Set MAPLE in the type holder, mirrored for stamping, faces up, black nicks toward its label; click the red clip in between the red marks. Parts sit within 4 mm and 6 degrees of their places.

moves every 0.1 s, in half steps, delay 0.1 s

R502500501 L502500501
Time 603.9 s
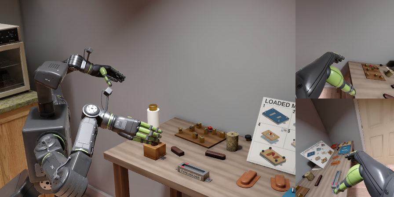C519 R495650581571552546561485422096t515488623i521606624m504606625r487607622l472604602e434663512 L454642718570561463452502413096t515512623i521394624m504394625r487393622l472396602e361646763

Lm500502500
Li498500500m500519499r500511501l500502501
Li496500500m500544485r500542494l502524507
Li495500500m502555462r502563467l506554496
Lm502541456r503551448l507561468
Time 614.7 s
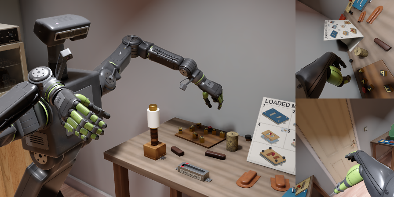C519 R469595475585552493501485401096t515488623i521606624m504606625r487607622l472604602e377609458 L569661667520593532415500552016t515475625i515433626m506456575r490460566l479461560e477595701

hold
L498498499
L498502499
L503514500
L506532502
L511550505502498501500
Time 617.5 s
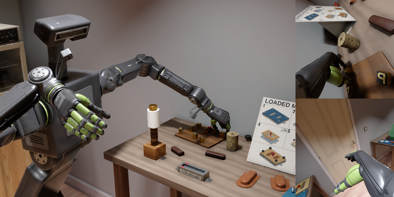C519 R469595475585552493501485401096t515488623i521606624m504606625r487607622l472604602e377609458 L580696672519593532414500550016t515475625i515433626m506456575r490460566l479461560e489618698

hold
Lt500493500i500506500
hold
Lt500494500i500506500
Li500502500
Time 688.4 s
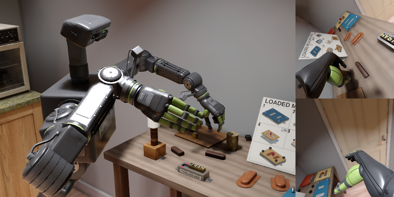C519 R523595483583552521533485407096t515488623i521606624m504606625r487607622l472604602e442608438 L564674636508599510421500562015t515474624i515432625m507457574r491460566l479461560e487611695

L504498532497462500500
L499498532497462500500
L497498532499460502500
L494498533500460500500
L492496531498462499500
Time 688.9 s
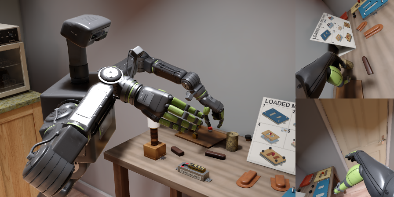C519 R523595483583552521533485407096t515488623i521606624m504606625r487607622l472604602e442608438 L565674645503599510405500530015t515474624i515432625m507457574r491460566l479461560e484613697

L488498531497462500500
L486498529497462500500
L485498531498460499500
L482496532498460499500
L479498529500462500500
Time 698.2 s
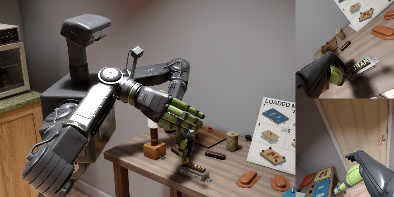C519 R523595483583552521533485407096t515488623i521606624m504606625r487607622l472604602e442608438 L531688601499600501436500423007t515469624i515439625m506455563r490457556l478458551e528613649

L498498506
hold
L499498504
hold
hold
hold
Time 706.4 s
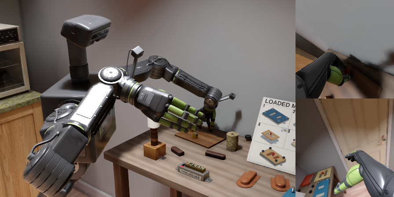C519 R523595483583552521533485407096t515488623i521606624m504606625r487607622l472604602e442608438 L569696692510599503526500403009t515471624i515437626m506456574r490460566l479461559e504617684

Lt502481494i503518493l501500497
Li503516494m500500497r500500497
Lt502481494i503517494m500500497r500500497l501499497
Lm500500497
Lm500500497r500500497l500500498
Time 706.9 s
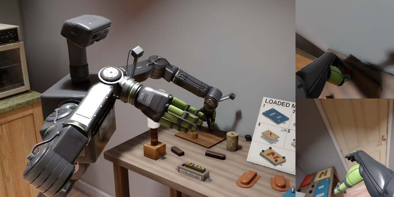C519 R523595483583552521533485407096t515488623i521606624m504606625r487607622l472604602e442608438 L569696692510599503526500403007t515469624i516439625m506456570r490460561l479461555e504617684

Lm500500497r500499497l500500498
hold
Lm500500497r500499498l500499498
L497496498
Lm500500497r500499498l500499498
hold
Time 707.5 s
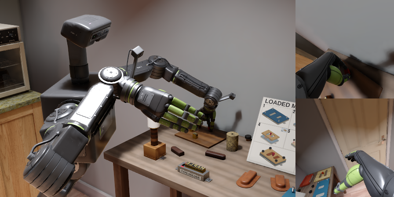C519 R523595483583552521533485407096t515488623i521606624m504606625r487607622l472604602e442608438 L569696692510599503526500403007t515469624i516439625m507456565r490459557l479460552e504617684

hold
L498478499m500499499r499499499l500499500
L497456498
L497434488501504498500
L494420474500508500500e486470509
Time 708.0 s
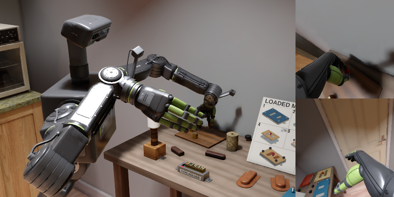C519 R523595483583553521533485407096t515488623i521606624m504606625r487607622l472604602e442608438 L568690692510599503526500403007t515469624i516439625m507455563r490458556l478458551e502616685

L492426443500516500500
L490444414500524500500
L491462397500528500500
L491474390499528502500e520482482
L488486387499530502500
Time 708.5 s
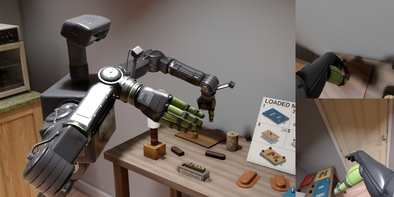C519 R523595483583552521533485407096t515488623i521606624m504606625r487607622l472604602e442608438 L566675672511599501507500400007t515469624i516439625m507455563r490458556l478458551e501610687

L482492388499530502500
L474496390500532500500
L466496394500532500500e527488473
L454498400499530502500e527486470
L444498403499530502500
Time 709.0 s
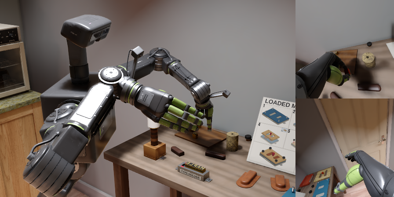C519 R523596483583553521533485407096t515488623i521606624m504606625r487607622l472604602e442608438 L559674643510599499478501403007t515469624i516439625m507455563r490458556l478458551e508607680

L435500409499532502500
L430502415499530502500
L427506417497530500500
L424512421499530502500e537500453
L426520425499528502500e542504439
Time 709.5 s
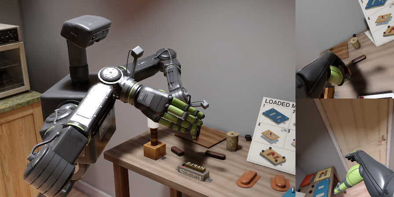C519 R523595483583552521533485407096t515488623i521606624m504606625r487607622l472604602e442609438 L541675619509600496451501413007t515469624i516439625m507455563r490458556l478458551e515606671

L436528429499524502500e543514430
L453540446499516502500e536526437
L470546463499510502500
L486542482
L495532496
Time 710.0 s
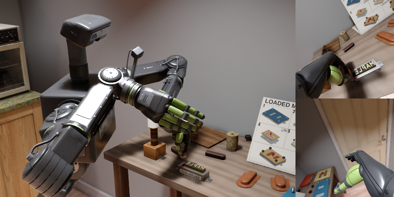C519 R523596483583552521533486407096t515488623i521606624m504606625r487607622l472604602e442608438 L528685604507600495437501422007t515469624i516439625m507455563r490458556l478458551e525611655

L498516503
hold
L499500502
Lt503482494r500499500
hold
L502502501497500500500
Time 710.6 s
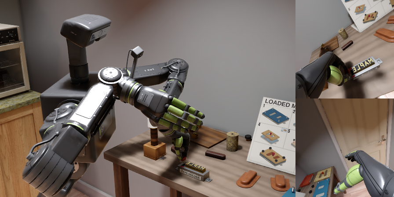C519 R523595483583552521533485407096t515488623i521606624m504606625r487607622l472604602e442608438 L528688604507600495437500422007t515469624i516439625m507455563r490457556l478458551e526614653

L506504499496502502500
L507506500496502502500
L506506499496500502500
L503508500496500502500
L502508501496500502500
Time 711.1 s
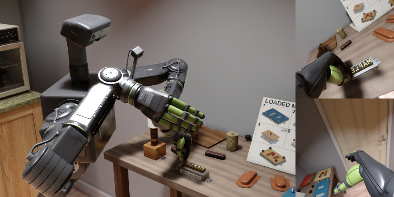C519 R523596483583552521533485407096t515488623i521606624m504606625r487607622l472604602e442608438 L529690603505600492437497423007t516469624i516439625m507455563r490457556l478458551e525615655

L500506503496500502500
L500504503
L500502503500500500500
L500502503504500498500
L497504500505500496500
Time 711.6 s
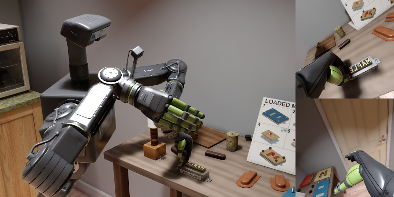C519 R523596483583552521533485407096t515488623i521606624m504606625r487607622l472604602e442608438 L530692603504599490437494423007t516469624i516439625m507455563r490457556l478458551e525616656

L496506499506500495500
L496508499505500494500
L497506500504500495500
L497506500
hold
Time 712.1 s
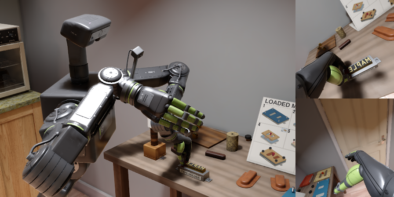C519 R523596483583552521533485407096t515488623i521606624m504606625r487607622l472604602e442608438 L530694603508600494437501423007t516469624i516439625m507455563r490457556l478458551e527618652

L499504502
hold
hold
hold
L499506502t502478492i503522492
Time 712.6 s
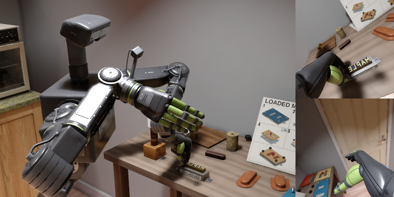C519 R523596483583552521533485407096t515488623i521606624m504606625r487607622l472604602e442608438 L530694603508600495437501423007t516469624i516439625m507455563r490457556l478458551e527618651

L499508502t504465484i507533483m500500501r500500501
L499510502t505460478i508539477
L498512503t506459478i509540476r500500499
L498512503r500500499
L500512503m500500499
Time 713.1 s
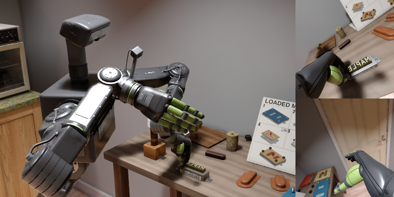C519 R523595483583552521533485407096t515488623i521606624m504606625r487607622l472604602e442608438 L529694603509599495437501423006t516467624i515439625m507455563r490457556l478458551e527618651

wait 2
L500508503
L500504503
L500502503
L500500503e502492501
L500498503
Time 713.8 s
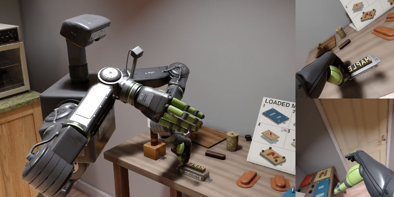C519 R523596483583552521533485407096t515488623i521606624m504606625r487607622l472604602e442608438 L529694603508600495437501423006t516468624i515439625m507455562r490457556l478458551e527618651

L500496503
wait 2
L500498503
Lt504468486i507532484
L500500503t501489497i502512497
Lt500501500i500499500
Lt500503500i500497500
Lt500504500i499495500
Lt500510500i499489500m500501505r500502503l501502502
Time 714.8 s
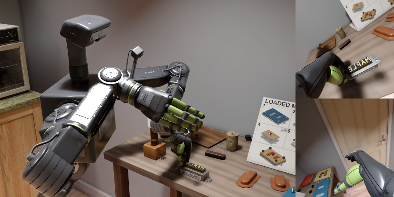C519 R523596483583552521533485407096t515488623i521606624m504606625r487607622l472604602e442608438 L530694603508600495437501423010t515471624i515438625m507455562r490457556l478458551e527618651

Lt500510500i500491500m500501504r500503504l500501503
L497498500t500505500i500495500m500501507r500501505l501502506
Lm500500506r500501503
Lt500498500m499500506r500500502l500500503
L499496502m499500504r500500502l500500502
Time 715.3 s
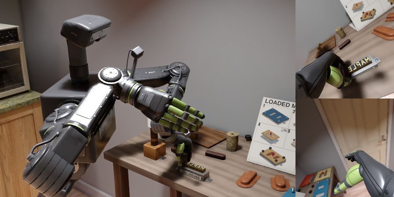C519 R523596483583552521533485407096t515488623i521606624m504606625r487607622l472604602e442608438 L530694603508600495437501423023t515480624i515428626m507457570r490459561l479461557e527618651

L499486502r500500502l500500502
L499472504m500500502r500500502
L499454509r500500502
L499442514r500500502
L502438528r500500502e480456542
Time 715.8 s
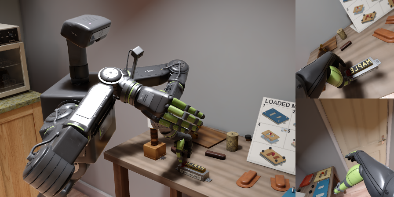C519 R523596483583552521533485407096t515488623i521606624m504606625r487607622l472604602e442608438 L530689603508600495437501423021t515478624i515428626m506457574r490460564l478461559e526614653

L504444542e470456552
L503452547
L502464541
L502474531
L501482523
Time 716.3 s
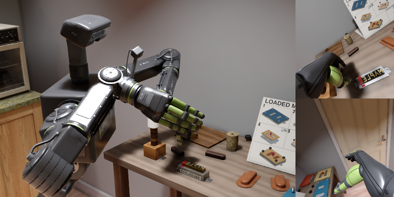C519 R523595483583552521533485407096t515488623i521606624m504606625r487607622l472604602e442608438 L531675613508600494437500423021t515478624i515428626m506457574r490460566l478461559e517605668

L499490512
hold
hold
hold
hold
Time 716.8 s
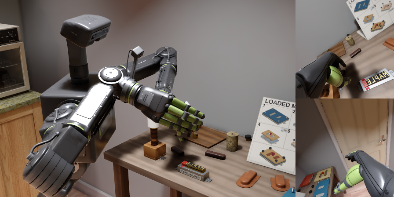C519 R523596483583552521533485407096t515488623i521606624m504606625r487607622l472604602e442608438 L531673615508600494437500423021t515478624i515428626m506457574r490460566l478461559e516604670

L498500503
L499500504
hold
hold
hold
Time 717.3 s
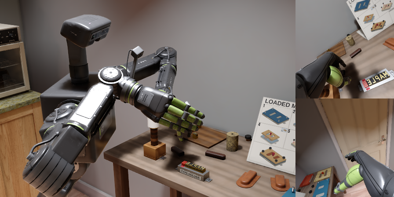C519 R523595483583552521533485407096t515488623i521606624m504606625r487607622l472604602e442608438 L531673616508600494437500423021t515478624i515428626m506457574r490460566l478461559e516604670

hold
hold
hold
hold
hold
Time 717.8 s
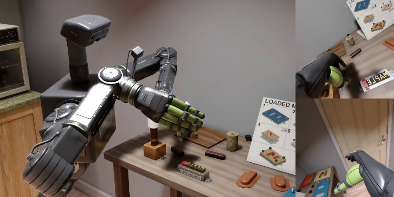C519 R523595483583552521533485407096t515488623i521606624m504606625r487607622l472604602e442608438 L531673616508600494437500423021t515478624i515428626m506457574r490460566l478461559e516604670

hold
hold
hold
hold
hold
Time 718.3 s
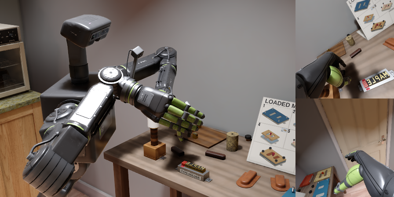C519 R523595483583552521533485407096t515488623i521606624m504606625r487607622l472604602e442608438 L531673616508600494437500423021t515478624i515428626m506457574r490460566l478461559e516604670

done
